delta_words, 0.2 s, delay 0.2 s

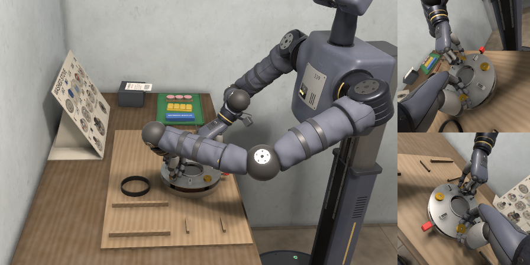R 77 805 1282, 0 100 0, -92 0 -39, 18, tips 16 31 124, 23 66 125, 5 64 124, -10 43 57, -22 41 52. L -30 805 1168, 0 100 0, -46 0 -89, 13, tips 18 -35 123, 23 -60 124, 6 -65 125, -9 -40 58, -21 -40 53. Base. Camera 1732, 3 48 87, 100 -5 0

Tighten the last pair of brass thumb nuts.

R right 0 tipaway 0 close 16t501510498i500495499m501498499r500500499l501500499 L right 1 away 1 ccw 30 tipright 1 open 8t500505501i500495501m500497500r500500501l500500501 B500500500
